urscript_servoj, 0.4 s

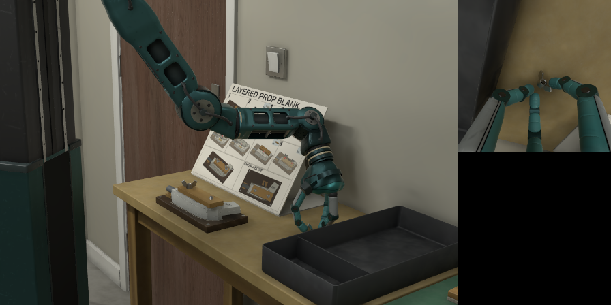R joints -32 27 60 -40 -79 -98, 508 181 24, 0 0 -100, -71 70 0, 21, tips 0 -10 153, 32 18 152, -9 5 152. Torso joints 811. Base. Camera 699 -1247 607, -27 92 -27, 96 28 1
servoj([-0.5498, 0.4642, 1.0440, -0.6911, -1.3708, -1.7181])
rq_move(218)
set_thumb([0.000, -0.010, 0.153])
set_index([0.032, 0.018, 0.152])
set_middle([-0.009, 0.005, 0.152])
set_torso([0.811])
set_base([0.000, 0.000, 0.0000])

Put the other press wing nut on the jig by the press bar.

servoj([-0.5509, 0.4477, 1.1428, -0.6821, -1.4366, -1.7714])
set_middle([-0.008, 0.005, 0.152])
set_base([0.000, 0.000, -0.0004])
